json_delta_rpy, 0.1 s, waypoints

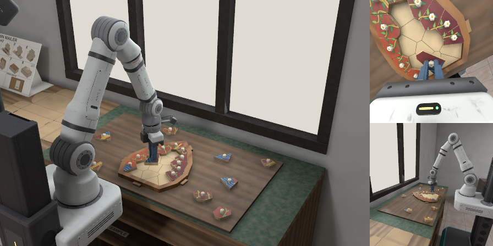R 439 -38 841, 0 0 -100, -51 -86 0, 13. Base. Camera -787 -958 1849, 74 46 -49, 53 -85 0

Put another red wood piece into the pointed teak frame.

{"arm": {"position": {"x": -20.2, "y": -48.0, "z": -8.2}, "rotation": {"roll": -0.3, "pitch": 0.4, "yaw": 22.0}, "grip": 0.06}, "base": {"forward": 0.2, "left": 0.0, "turn_left": 0.0}}
